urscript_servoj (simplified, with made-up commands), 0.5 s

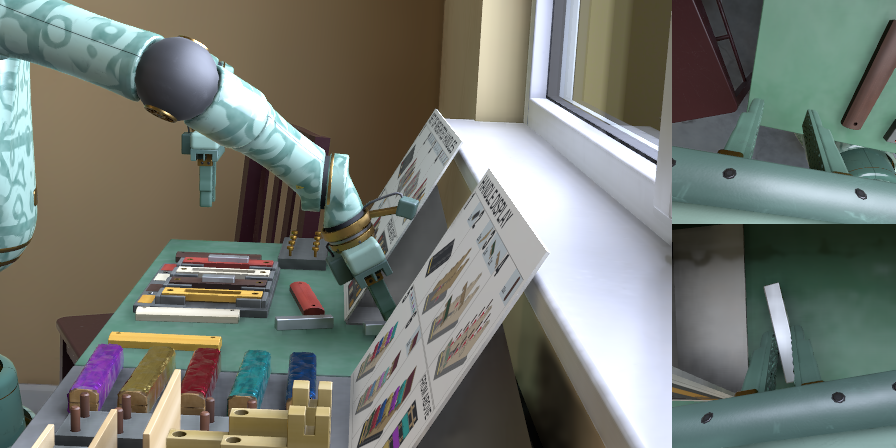R joints 84 38 -108 77 69 -51 76, 630 -267 27, 47 -1 -88, -4 -100 -1, 15. L joints 67 57 -75 112 101 -103 73, 436 275 89, 0 1 -100, -22 -97 -1, 40. Torso joints 295. Camera 235 -1672 460, 21 95 -21, 98 -21 4
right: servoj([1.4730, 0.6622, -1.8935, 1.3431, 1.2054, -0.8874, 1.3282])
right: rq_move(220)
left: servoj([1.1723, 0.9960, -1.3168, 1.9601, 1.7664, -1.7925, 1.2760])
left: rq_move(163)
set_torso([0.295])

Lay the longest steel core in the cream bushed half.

right: servoj([1.6227, 0.8107, -1.9086, 1.6525, 1.2472, -1.0766, 1.4907])
right: rq_move(255)
left: servoj([1.1758, 0.9981, -1.3165, 1.9654, 1.7697, -1.7959, 1.2804])
set_torso([0.294])
